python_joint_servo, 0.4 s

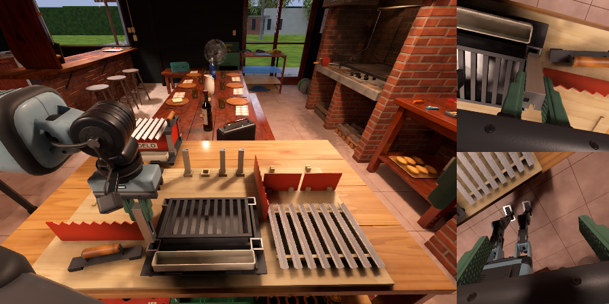R joints -13 137 43 113 -46 83 -133, 350 -253 334, 0 0 -100, 0 -100 0, 110. L joints 129 67 -110 136 -76 88 83, 299 281 184, 1 1 -100, -30 95 1, 20. Torso joints 513. Base. Head 17 34. Camera 103 26 526, 79 24 -56, 29 -96 0
right.servo_j([-0.221, 2.397, 0.745, 1.971, -0.800, 1.450, -2.326])
right.gripper.move(0.110)
left.servo_j([2.258, 1.175, -1.916, 2.366, -1.329, 1.542, 1.456])
left.gripper.move(0.020)
torso.move(0.513)
base.move(0.000, 0.000, 0.000)
head.move(0.294, 0.600)

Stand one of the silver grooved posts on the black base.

left.servo_j([2.177, 1.181, -1.953, 2.384, -1.431, 1.484, 1.477])
left.gripper.move(0.000)
